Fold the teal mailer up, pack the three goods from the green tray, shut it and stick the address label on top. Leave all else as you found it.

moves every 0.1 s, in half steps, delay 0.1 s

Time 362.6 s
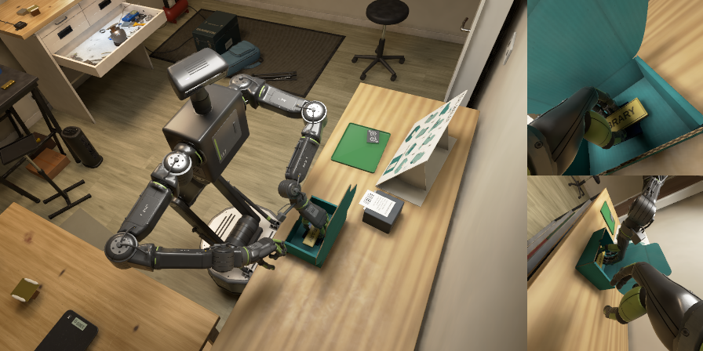C553 R476787375550585483559481578042t515519625i524575626m506576625r490540567l479540560e367734366 L512812415501600500414501551037t515480624i521428626m504428625r488428622l472432610e518737495

L500498502
hold
hold
hold
Lt500486497i500508498m500506498
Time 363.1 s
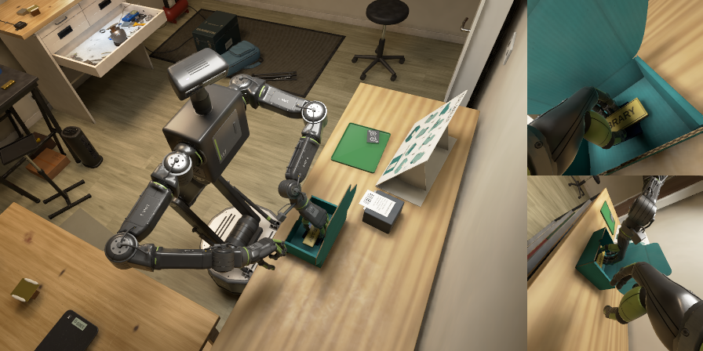C553 R476787375550585483559481578042t515519625i524575626m506576625r490540567l479540560e367734366 L512812415500600500414500551038t515481624i521428625m504428625r488428622l472432610e519737495

Lt500495499i500503499m500502499r500501500
Lt500501500i500499500m500499500r500499500l500499500
Lt500502500i500497500m500497500r500497500l500497500
Lt500504500i500495500m500495500r500495500l500494500
hold
Lt500502500i500497500r500496500l500495500
Ll500492500
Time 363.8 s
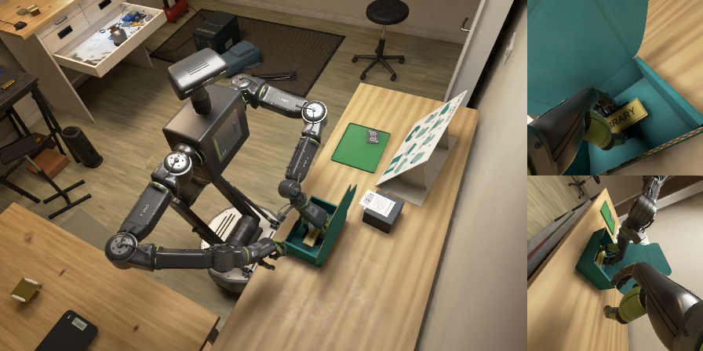C553 R476787375550585483559481578042t515519625i524575626m506576625r490540567l479540560e367734366 L512812415500600500414500551047t515485624i521423625m504423625r488423622l472427610e519737495

Lt500499500
L498496504
L498492504
L498472502
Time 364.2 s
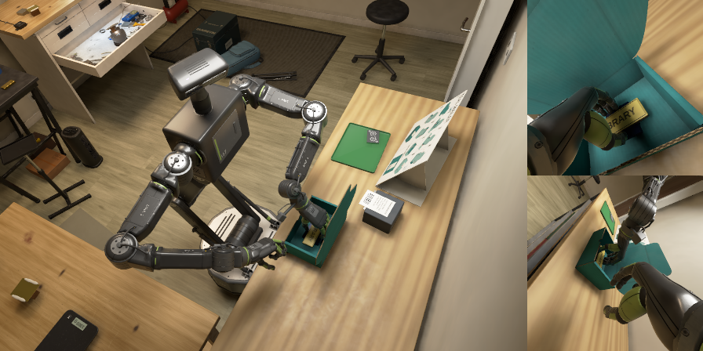C553 R476787375550585483559481578042t515519625i524575626m506576625r490540567l479540560e367734366 L512811415500600500414500551047t515484624i521422625m504423625r488421622l472420610e519737496

L498450504r500500499
L498440504
L498438504e502462504
L496438504502500502500e500462502
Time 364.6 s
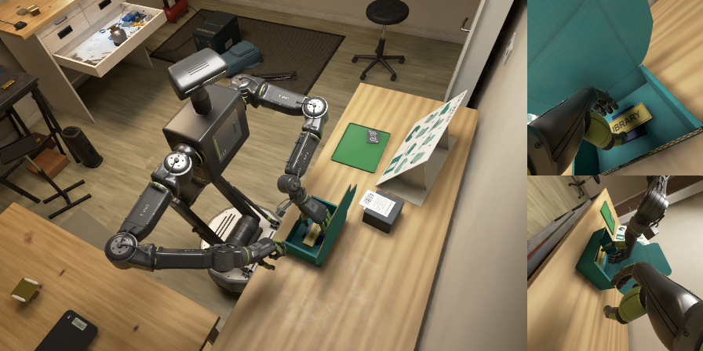C553 R476787375550585483559481578042t515519625i524575626m506576625r490540567l479540560e367734366 L512801415500600500414501551047t515484624i521422625m504423625r488422621l472419610e520730497

L498440504e500466504
L498462504
L498484502
L498496502
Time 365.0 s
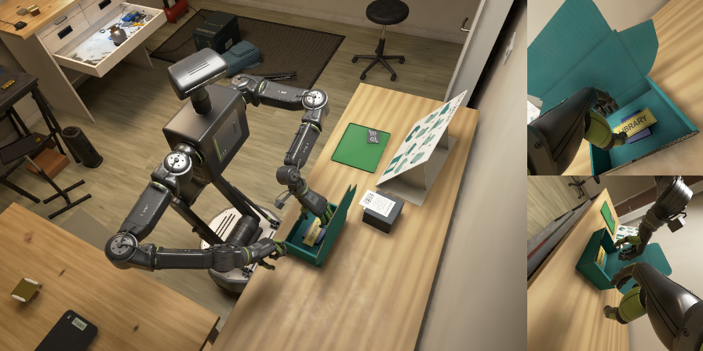C553 R476787375550585483559481578042t515519625i524575626m506576625r490540567l479540560e367734366 L512791415500600500414499551047t515484624i521422625m504423625r488421621l472419610e520725498

hold
hold
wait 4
L523498542t500510500i500490500m500490500r500490500l500490499
L547494581498498500500
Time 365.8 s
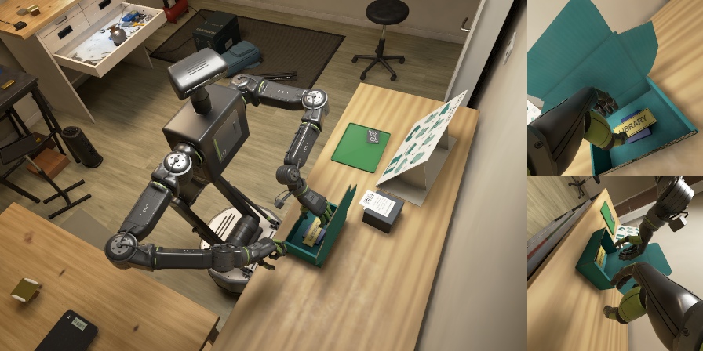C553 R476787375550585483559481578042t515519625i524575626m506576625r490540567l479540560e367734366 L514791418500600501414499551051t515486624i521420625m504421625r488419621l472417610e521725501

L559492597498496500500l500493499e533488590
L557492595500496500500r500498500l500499500e525482590
L555492593500496500500
L555494591500496500500
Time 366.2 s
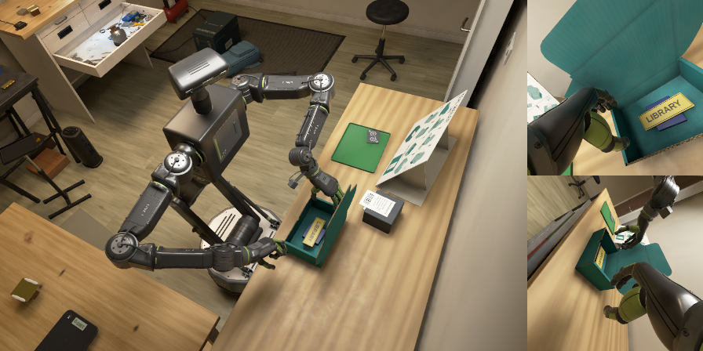C553 R476787376550585483559481578042t515519625i524575626m506576625r490540567l479540560e367734366 L525790436499600500413500549066t515494624i521413625m504413625r487412621l472409609e527723517

L557494591502496500500
L557494593502496500500e501494598
L555494595500496500500e493492596
L555494593500496500500e487496596
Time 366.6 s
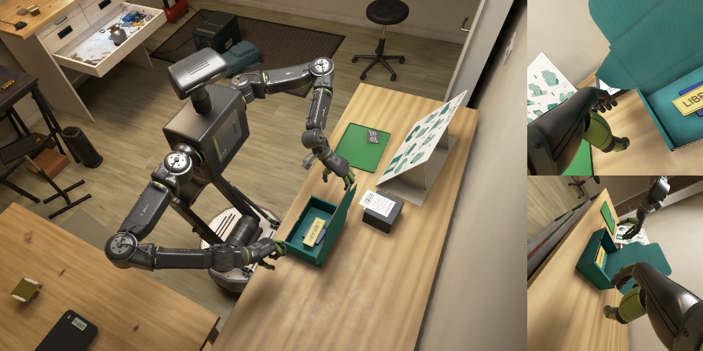C553 R476787375550585483559481578042t515519625i524575626m506576625r490540567l479540560e367734366 L538789456499600500411499546066t515494624i521413625m504413625r487412621l472410609e529722539

L555494593500496500500e481500594
L557492593500496498500
L557494593500496498500
L557498593500494500500
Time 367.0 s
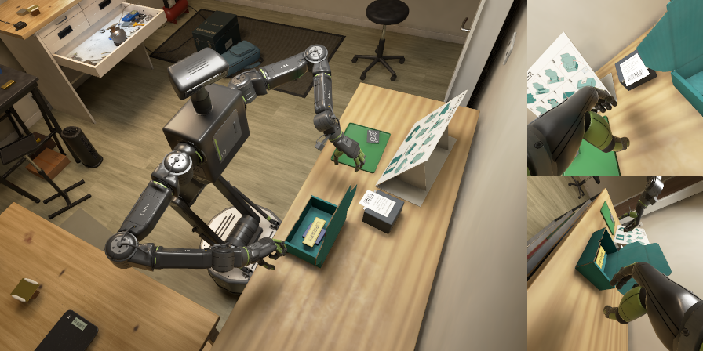C553 R476787375550585483559481578042t515519625i524575626m506576625r490540567l479540560e367734366 L552788479500600500410500543066t515494624i521413625m504413625r487412621l472410609e523723565

L555504593500492500500e467508570
L555508591500492500500e469508556
L557512589500490500500e469510552
L555518591500488500500
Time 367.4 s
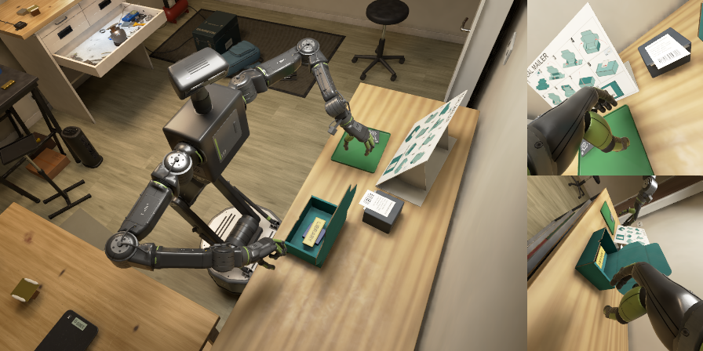C553 R476787376550585483559481578042t515519625i524575626m506576625r490540567l479540560e367734366 L565790499499600500407500537066t515494624i521413625m504413625r487412621l472410609e516725579

L555518591500488500500
L555518589502488500500
L555520589502488500500
L555520589500488498500
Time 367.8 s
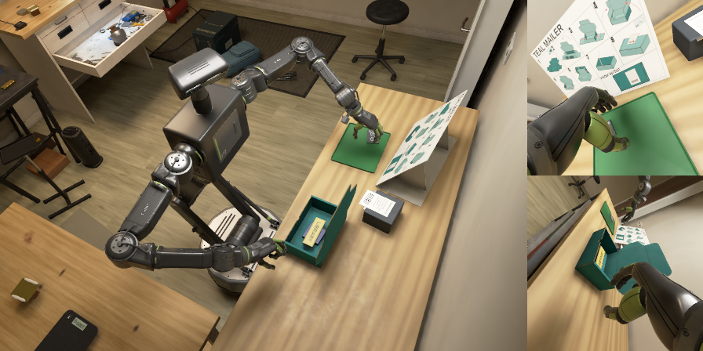C553 R476787376550585483559481578042t515519625i524575626m506576625r490540567l479540560e367734366 L577795518499600500404499529066t515494624i521413625m504413625r487412621l472410609e511729587

L555520589500488498500e488506514
L551518581500488500500e492498508
L529508550
L508500516500498498500
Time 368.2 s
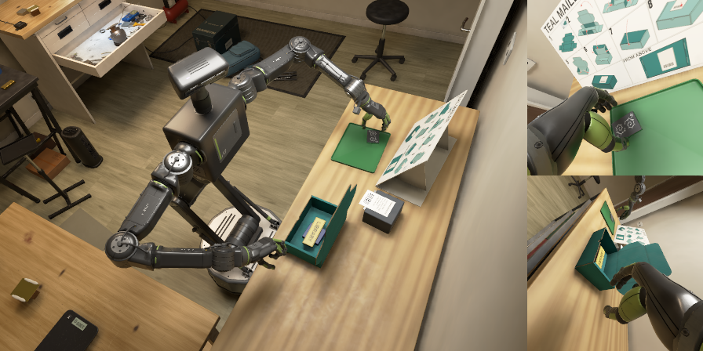C553 R476787376550585483559481578042t515519625i524575626m506576625r490540567l479540560e367734366 L588799535499600500402499521066t515494624i521413625m504413625r487412621l472410609e509729589

hold
hold
L498498500
hold
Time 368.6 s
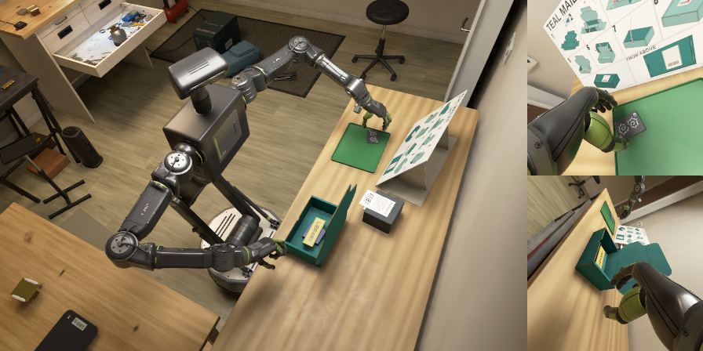C553 R476787376550585483559481578042t515519625i524575626m506576625r490540567l479540560e367734366 L588799535500600500402500521066t515494624i521413625m504413625r487412621l472410609e509730589

L498516502500502500500
L500546504500504500500
L500568506500506500500
L500574504
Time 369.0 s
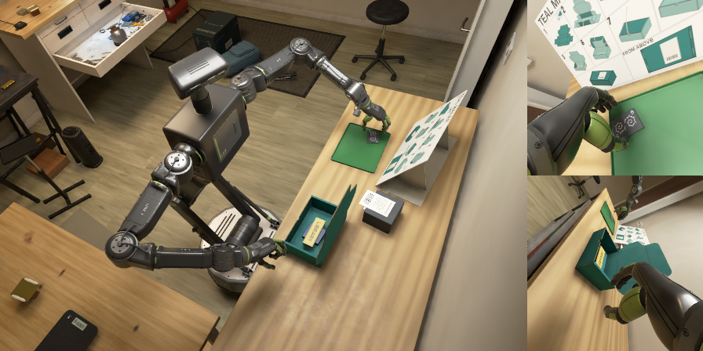C553 R476787376550585483559481578042t515519625i524575626m506576625r490540567l479540560e367734366 L588808535499600500403499524066t515494624i521413625m504413625r487412621l472410609e510732588

L498556502
L498524500
L498502502
Lm500499501
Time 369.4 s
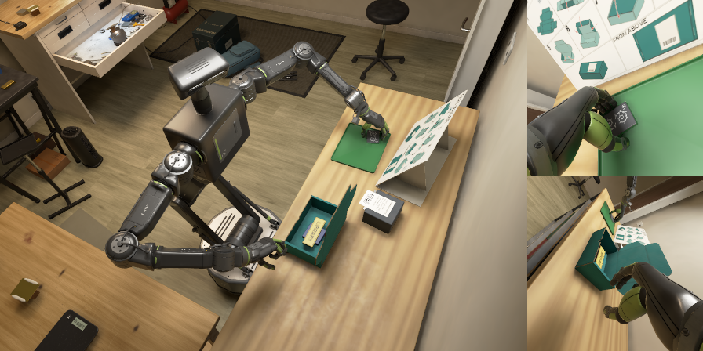C553 R476787376550585483559481578042t515519625i524575626m506576625r490540567l479540560e367734366 L588816535500600500403500525066t515494624i521413625m504413625r487412621l472410609e512734586

hold
Lt500494500i500505500m500505500r500505500l500505500
hold
Li500505500m500505500r500505500l500504500
Lt500496500i500505500m500505500r500505500l500505500
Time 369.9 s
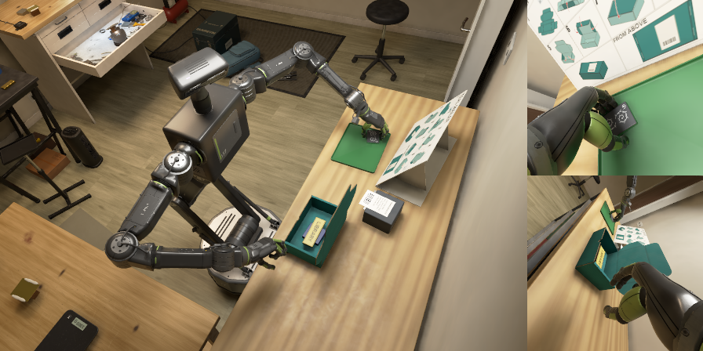C553 R476787376550585483559481578042t515519625i524575626m506576625r490540567l479540560e367734366 L588816535500600500403500525059t515490624i521416625m504416625r487416621l473415609e512734586

Lt500496500i500505500m500505500r500505500l500505500
Lt500496500i500505500m500505500r500505500l500505500
Lt500496500i500501500m500505500r500505500l500505500
Lt500498500i500501500m501500500l500503500
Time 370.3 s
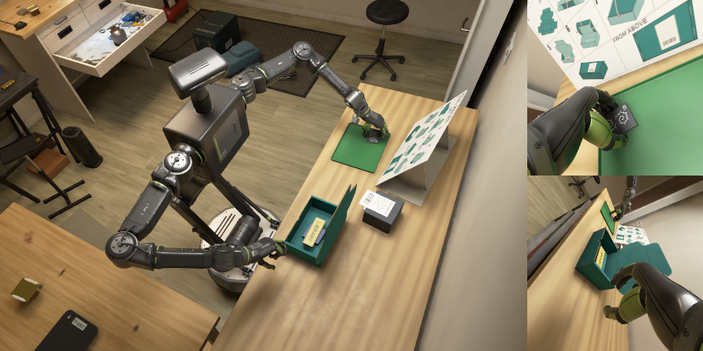C553 R476787376550585483559481578042t515519625i524575626m506576625r490540567l479540560e367734366 L588816535500600500403500525052t515487624i521420625m504420625r488421621l473420609e512734586

Lt500491499i500504500m500501500r500501500
Lt501484498i500508499m500502499r500501500
Lt501482498i500509499m500504500
Lt500482497i500511498m500506499r500502500l500502500
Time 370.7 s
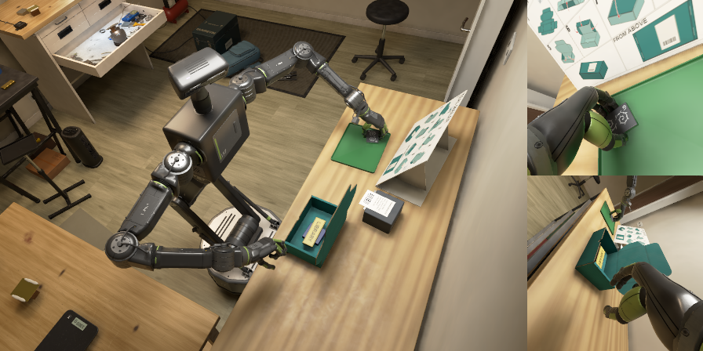C553 R476787376550585483559481578042t515519625i524575626m506576625r490540567l479540560e367734366 L588816536500600500403500525050t516485624i521421625m504421625r487422622l473423609e512734586

hold
Lr500503500
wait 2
L498488500
L498474500
L498454500
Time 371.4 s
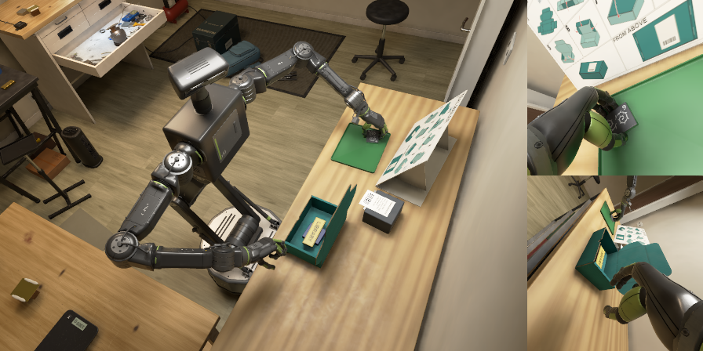C553 R476787376550585483559481578042t515519625i524575626m506576625r490540567l479540560e367734366 L588814536499600500403499525049t515485624i521421625m504421625r487422622l473425609e511733587

L498442500
L498438500
L498444500
L498464500
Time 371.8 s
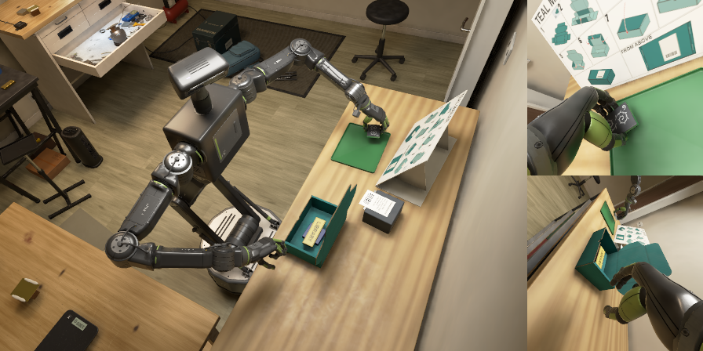C553 R476787376550585483559481578042t515519625i524575626m506576625r490540567l479540560e367734366 L588803536500600500403500524049t515486624i521421625m504422625r487422622l473425609e509731590

Le500490498
hold
hold
L475490462500504500500
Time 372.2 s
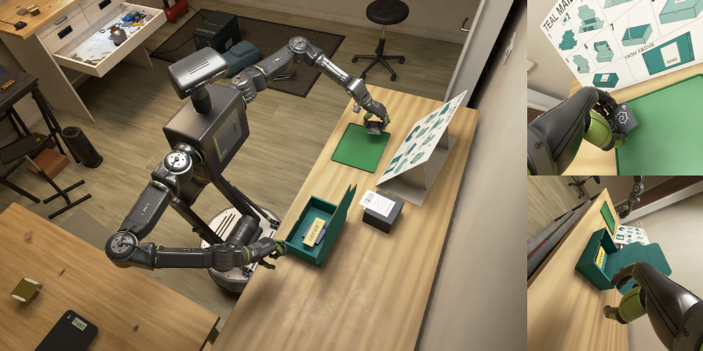C553 R476787376550585483559481578042t515519625i524575626m506576625r490540567l479540560e367734366 L588800536500600500403500524049t515486624i521421625m504422625r487422622l473425609e509730590

L451478425500510500500
L441472411500512500500
L441474411500510500500
L441476411500510500500e520484474
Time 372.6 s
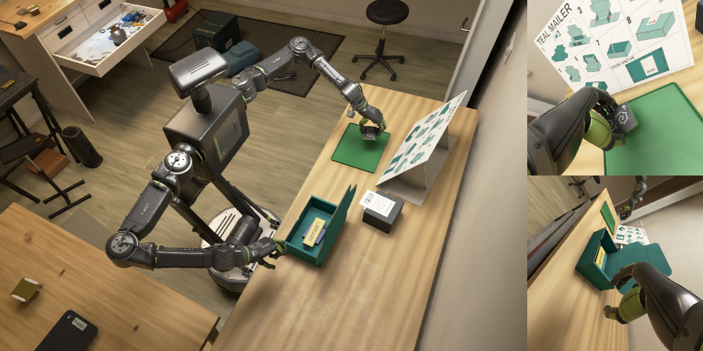C553 R476787376550585483559481578042t515519625i524575626m506576625r490540567l479540560e367734366 L578796520500600500405500531049t515486624i521422625m504422625r487422622l473425609e511729587

L441476411500510500500
L443476413500510500500
L441478413500512500500
L441480413500510502500
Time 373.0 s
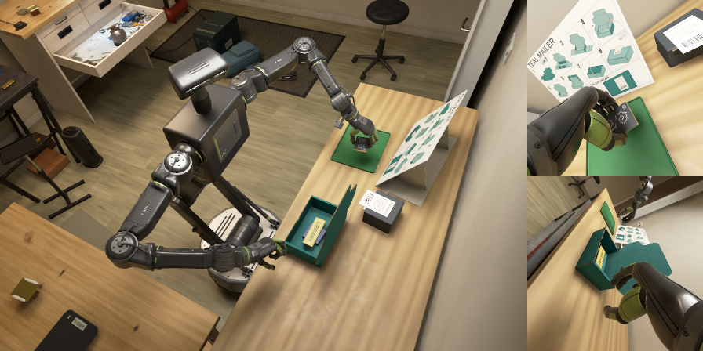C553 R476787376550585483559481578042t515519625i524575626m506576625r490540567l479540560e367734366 L567792503500600500407500537049t515486624i521422625m504422625r487422622l473425609e515726582

L441484413500510502500e533484442
L441490413500508500500t499482497i499510499r501503499e533482436
L443492411500506500500e533488428
L441496411500506500500e531492420
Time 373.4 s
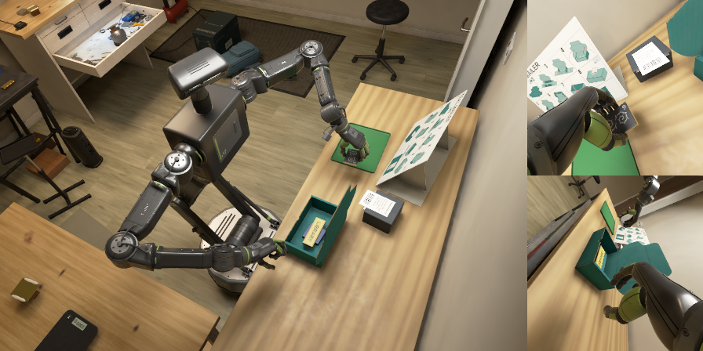C553 R476787375550585483559481578042t515519625i524575626m506576625r490540567l479540560e367734366 L553789481500600500410500544049t515485624i521421625m504422625r488422622l473425609e524723565

L441498411500506500500e527490414
L441496413498506500500
L441496413498506500500
L441498413500506500500
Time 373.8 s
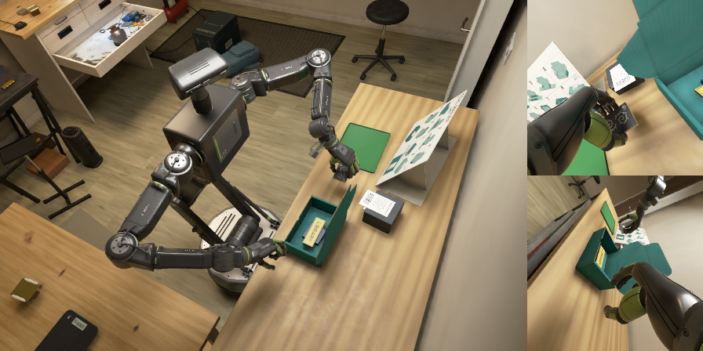C553 R476787375550585483559481578042t515519625i524575626m506576625r490540567l479540560e367734366 L542789463500600500412500548049t515485624i521421625m504421625r488422621l473425609e528722550

L441498413500504500500e505494402
L443496413498504500500e497496400
L445496413e491502402
L445498413e483504398
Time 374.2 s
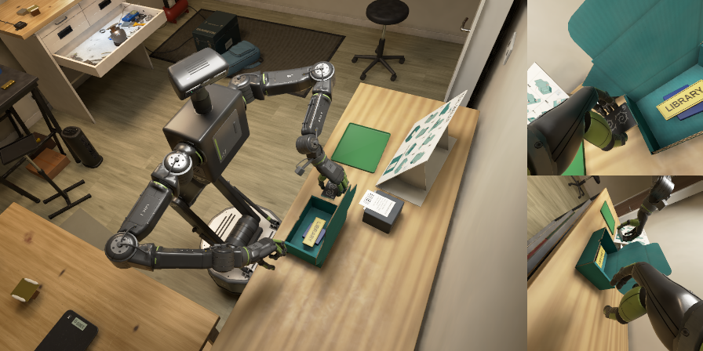C553 R476787375550585483559481578042t515519625i524575626m506576625r490540567l479540560e367734366 L527789441500600500414500551049t515485624i521421625m504421625r488422621l473425609e528722523

L445498411e475506396
L445504413e469512400
L449518421500500502500e467518412
L465550448
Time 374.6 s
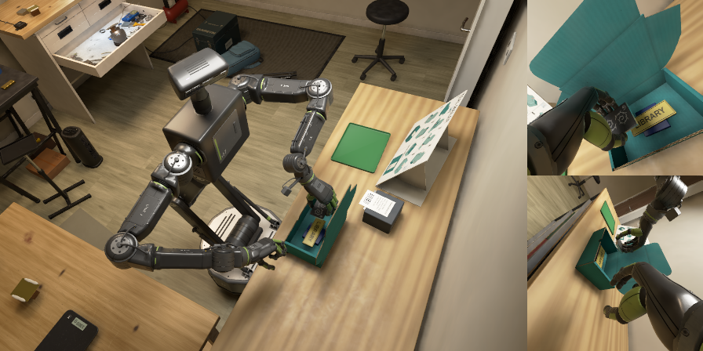C553 R476787375550585483559481578042t515519625i524575626m506576625r490540567l479540560e367734366 L515790421500600500414500551049t515485624i521421625m504421625r488422621l473425609e521724501

L482578474
L494574494
L500550502
L500522504
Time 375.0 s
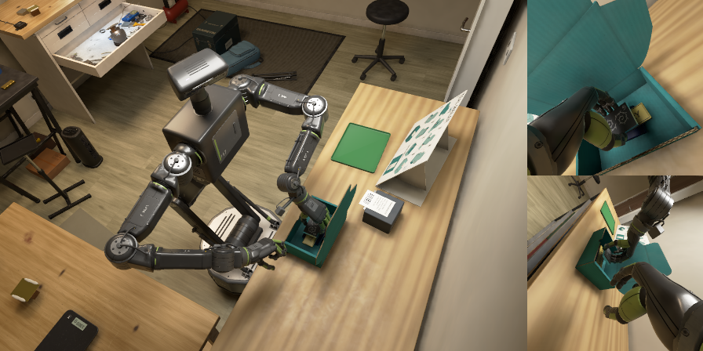C553 R476787375550585483559481578042t515519625i524575626m506576625r490540567l479540560e367734366 L511805415499600501414499551049t515485624i521421625m504421625r488422621l473425609e519734496

hold
L498498502
hold
hold
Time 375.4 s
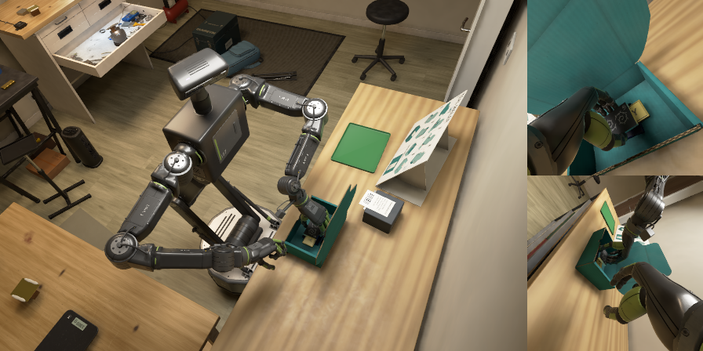C553 R476787375550585483559481578042t515519625i524575626m506576625r490540567l479540560e367734366 L511807415499600500414499551049t515485624i521421625m504421625r488422621l473425609e519735496

L500500504
L500506504
L500508502
L498508502e496502494
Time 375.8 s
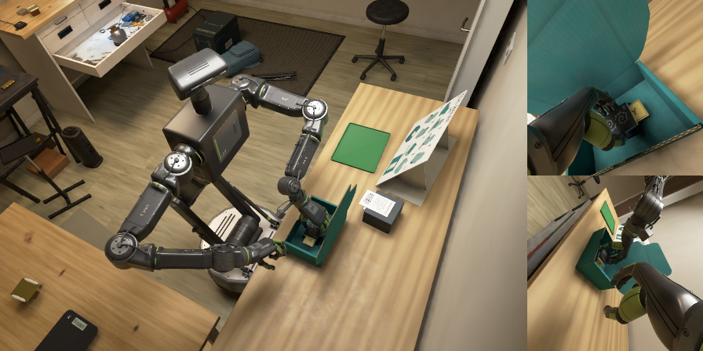C553 R476787375550585483559481578042t515519625i524575626m506576625r490540567l479540560e367734366 L512808415499600500414499551049t515485624i521421625m504421625r488422621l473425609e519735496

L498508504e496500492
L500508504
Re502496500 L498496504t501482497i501510499r500502500
Le500504502
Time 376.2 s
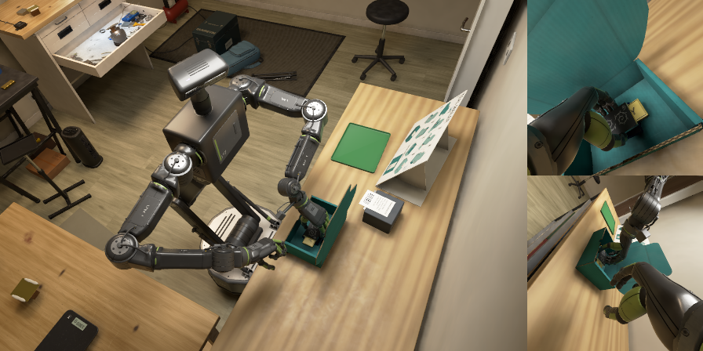C553 R476787375550585483559481578042t515519625i524575626m506576625r490540567l479540560e367734366 L512809415500600500414500551049t514486624i520422625m504422625r488422621l473425609e519735496

hold
hold
hold
hold
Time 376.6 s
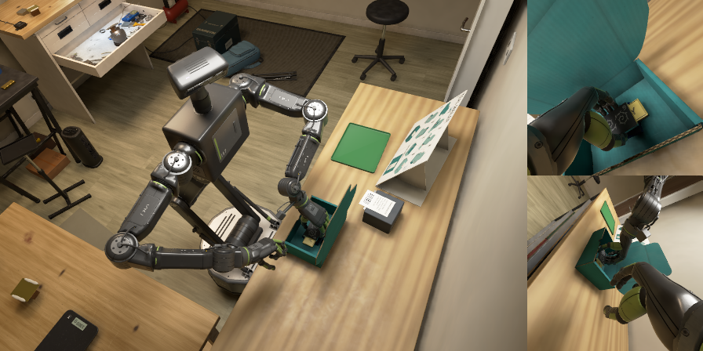C553 R476787375550585483559481578042t515519625i524575626m506576625r490540567l479540560e367733366 L512809415499600500414499551049t515486624i522422625m504422625r488422621l473425609e519736496

Lt500491499i500505499m500503499r500501500
Lt500501500i500501500m500501500r500501500
L500496502t500502500i500498500m500498500r500498500l500498500
Lt500504500i500496500m500495500r500495500l500495500
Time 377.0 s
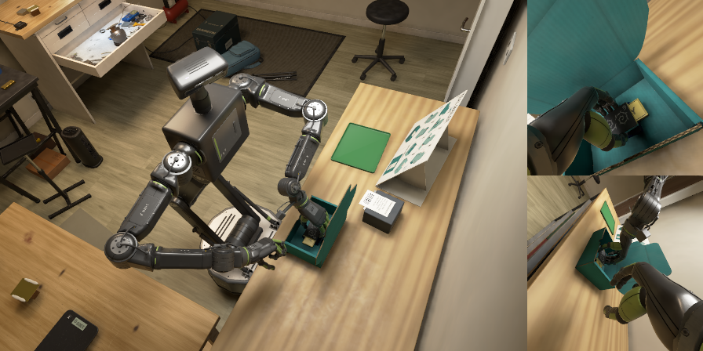C553 R476787375550585483559481578042t515519625i524575626m506576625r490540567l479540560e367733366 L512809415499600500414499551051t515488624i522421625m504421625r488422621l473425609e519736496

Lt500503500i500495500m500495500r500495500l500495500
hold
Lr500498500l500493500
hold
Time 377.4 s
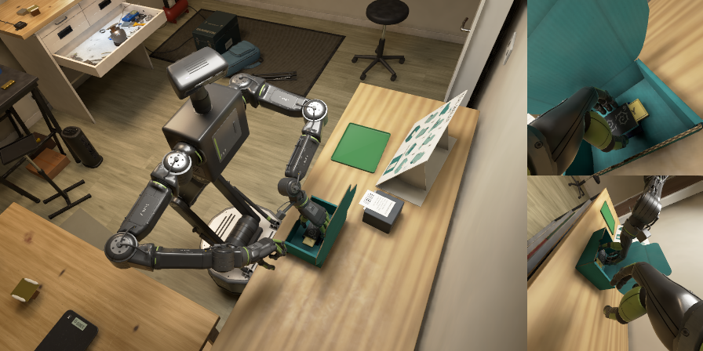C553 R476787375550585483559481578042t515519625i524575626m506576625r490540567l479540560e367733366 L512809415499600500414499551059t515491624i522416625m504416625r488417621l473420609e519736496

hold
Li499500500
L500478504
L500446504500500498500
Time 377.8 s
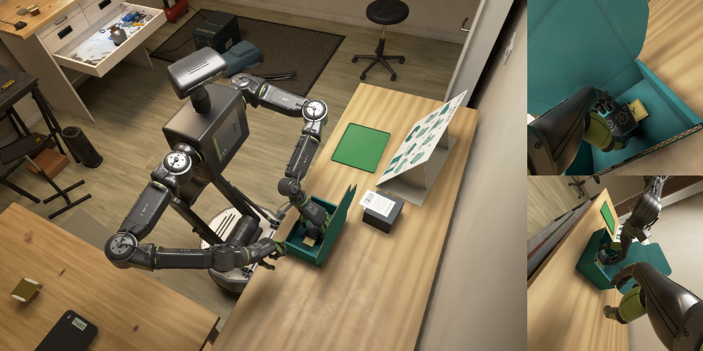C553 R476787375550585483559481578042t515519625i524575626m506576625r490540567l479540560e367733366 L511808415499600500414499551060t515491624i521416625m504416625r488416621l473414609e519735496

L498424504t500499500e502454504
L498418504e502452506
L500436502e500464504
L500470502
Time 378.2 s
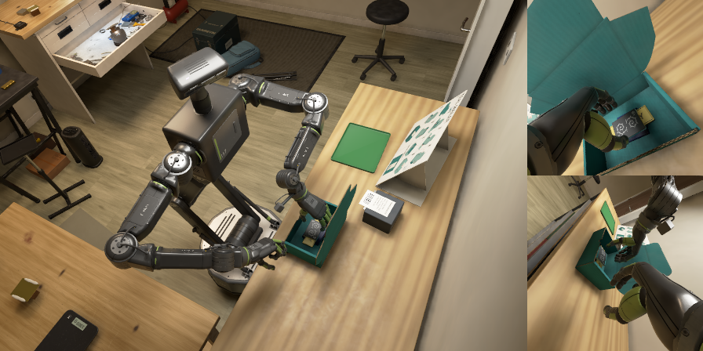C553 R476787375550585483559481578042t515519625i524575626m506576625r490540567l479540560e367734366 L512793415500600500414500551059t515491624i521416625m504416625r488416621l473414609e520726498

L500492502
hold
hold
R498480504t500489500i500511500m500511500 L500468514496510496500t500512500i500488500m500488500r500488500l500492498
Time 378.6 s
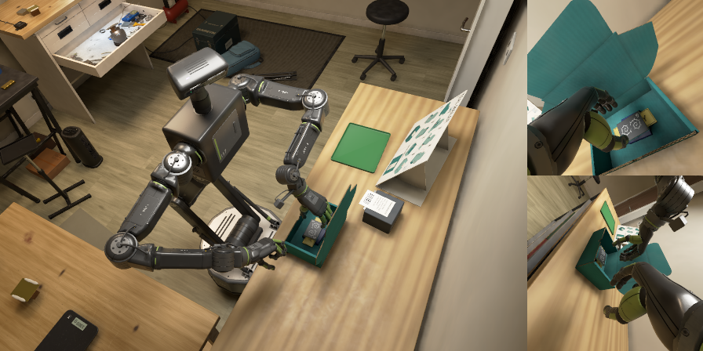C553 R476787375550585483559481578042t515519625i524575626m506576625r490540567l479540560e367734366 L512791415500600500414500551059t515490624i521416625m504416625r488416621l473414609e520725498

R500464504t500477500i500523500m500523500 L502440524492520494500t500517500i500485500m500483500r500486500l500487496
R504460508504498500500t500476499i500521500m500523500 L506444532490526492500i500488500r500487500
R508464510508498502500t500484499i500513500 L507466538488532492500i500493500r500492500l500493497
R512468510510498502500i500506499 L509478538486534492500e521494570
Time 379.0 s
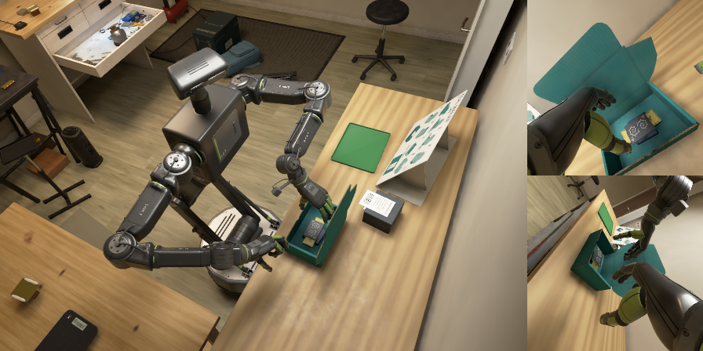C553 R476782376550585484559480578081t515499625i524595626m506596626r490540567l479540560e367733366 L512782419504600495421506561089t515506624i521402625m504401625r488403622l473402606e523720506

R512476510512496500500 L510484536488532492500e517492570
R510478508512496500500 L510484536488534490500
R510480510512496500500 L510482536486534490500
R512482512512496502500 L510482536486532492500
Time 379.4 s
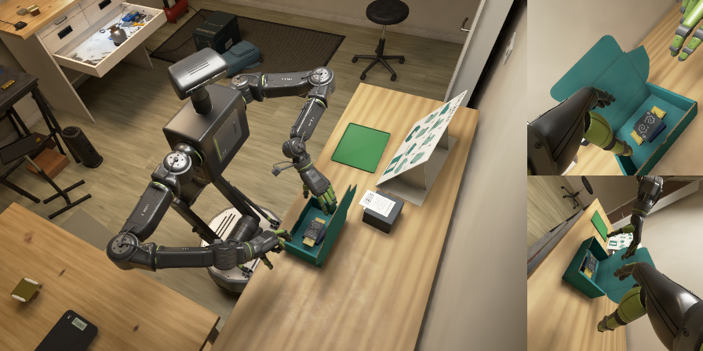C553 R479776378550586494557473577093t515493624i524601625m506601625r490540567l479540560e370734365 L515778427508598483444519580093t515507624i521399626m504399625r488398622l473399604e528720527

R512482512512496502500 L510482534488532492500
R512482510512498500500 L512482534488534492500
R512482510514498500500 L514482532486534492500e495498570
R512482510514496502500 L512484532486534492500
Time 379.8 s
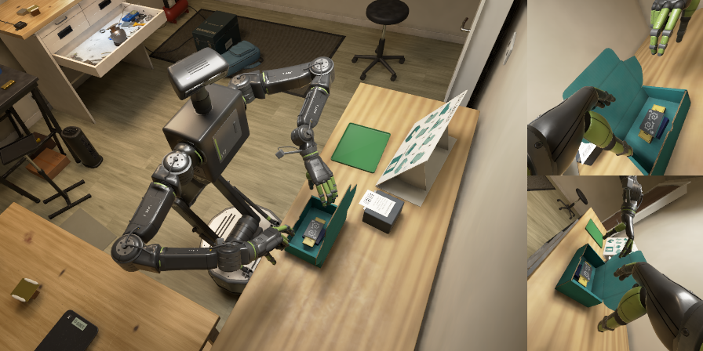C553 R482773380549587502555466576094t515493624i524601625m506601625r490540567l479540560e373734364 L517775433509596473464529589093t515507624i521399626m504399625r488398622l473399604e529721540

R512484512512496502500 L512484532488532490500
R512484510512496500500 L514484530488532490500
R512482510512496500500 L512484528488534492500
R512482510512498500500 L510484526488534492500
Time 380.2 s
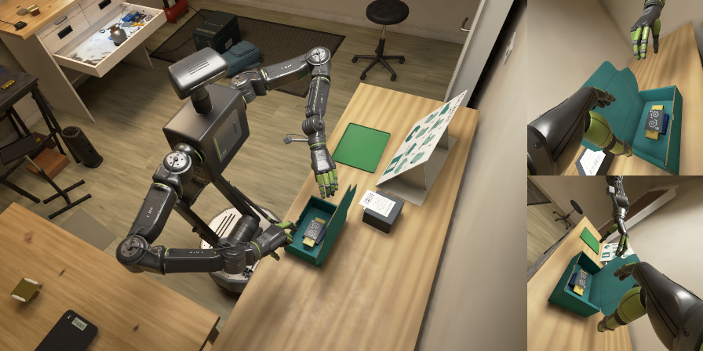C553 R485769382548587513553459574094t515493624i524601625m506601625r490540567l479540560e377735363 L520771439507592461490539591093t515507624i521399626m504399625r488398622l473399604e527718553

R512482512512498500500 L512482524486534492500
R510484512512496502500 L514478524486534492500e468396472
R510484510512496502500 L516476524488532492500e478438482
R512484512512496500500 L512482526488534492500e492478494
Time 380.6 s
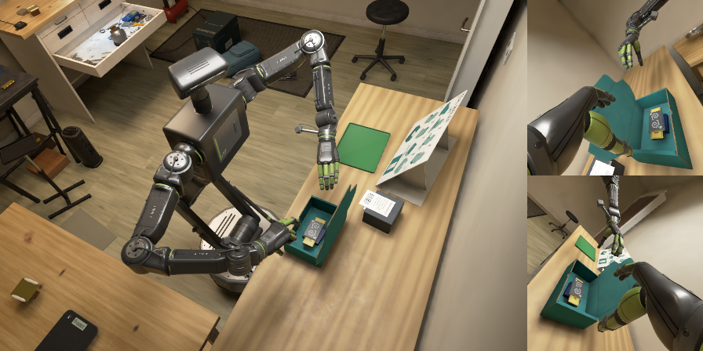C553 R488765385547585524552452571094t515493624i524601625m506601625r490540567l479540560e382735362 L524766444501586450519549585093t515507624i521399626m504399625r488398622l473399604e520698553

R512484512512498500500 L512484524488532492500e500500500
R508490508 L506492516494520496500e502506502
R502494506502498500500
L496498502500500500500
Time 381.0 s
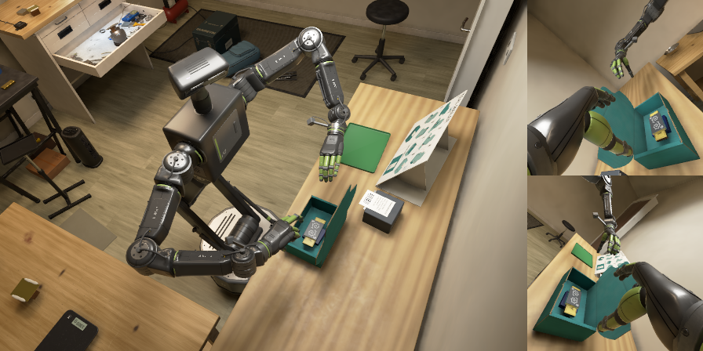C553 R490763386546583530551447568094t515493624i524601625m506601625r490540567l479540560e384736361 L526764448495583445536553577093t515507624i521399626m504399625r488398622l473399604e520698553

R496498500500500500500
hold
hold
L500498502
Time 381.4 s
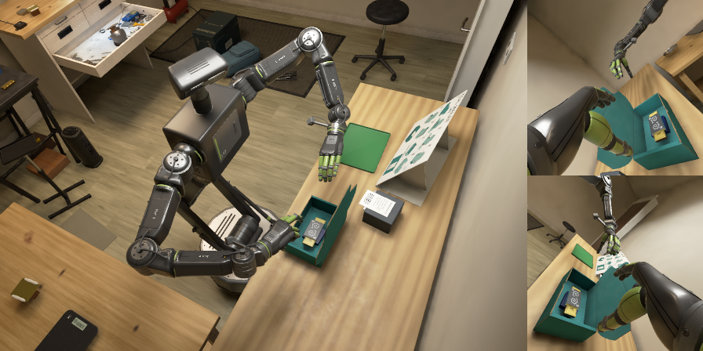C553 R490763386546583530551447568094t515493624i524601625m506601625r490540567l479540560e384736361 L526764448495583445536553577093t515507624i521399626m504399625r488398622l473399604e520698553

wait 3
Lt500501500m500506500r500501500
Lt500502500i497498499m500527494r500519499l500508503
Lt500503499i495496498m501549474r501550483l503535504
Lt500503499i495496498m502546456r502556459l507558484
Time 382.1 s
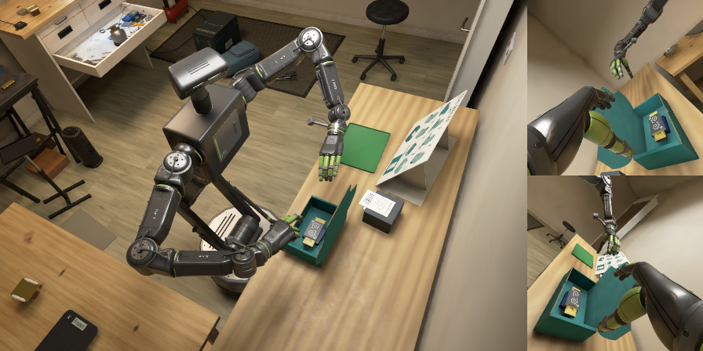C553 R490763386546583530551447568094t515493624i524601625m506601625r490540567l479540560e384736361 L526764448495583445536553577082t515510624i518397625m503429617r488423619l473412609e520698553

Lm503527459r501537449l506550459
Lm501508480r501513463l504525456
Lm500502493l501504474
Lm500501496r501500495l500499489
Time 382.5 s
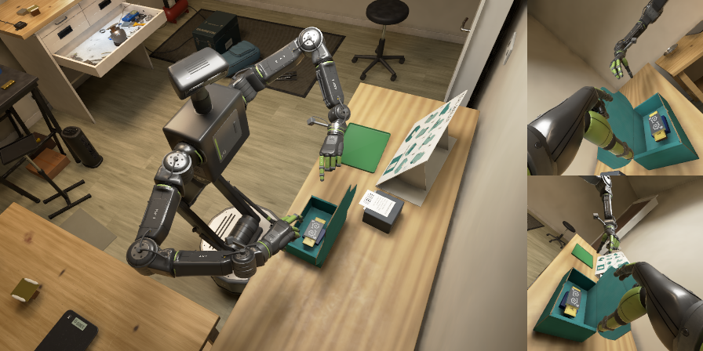C553 R490763386546583530551447568094t515493624i524601625m506601625r490540567l479540560e384736361 L526764448495583445536553577071t515512623i515395624m506456578r489460569l479462567e520698553

Ll500499496
Ll500499497
Rt500499500i498501500m499491500
Rt500498500i495503500m498470491
